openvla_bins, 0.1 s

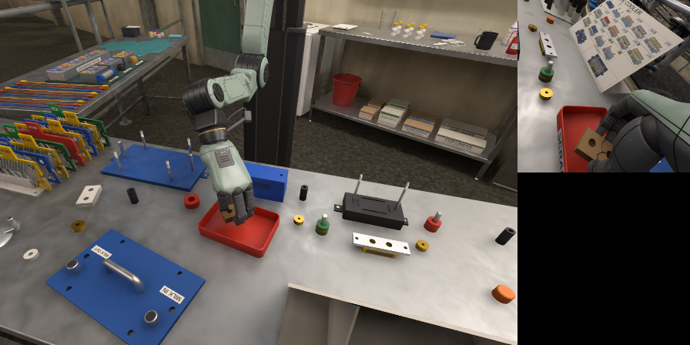R -53 85 626, -2 79 61, 43 56 -71, 36, tips 20 27 149, 31 82 150, 9 82 150, -13 50 69. Camera 518, 2 -79 -62

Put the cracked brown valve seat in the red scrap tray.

128 134 132 128 128 128 47 128 128 128 128 128 128 128 128 128 128 128 128
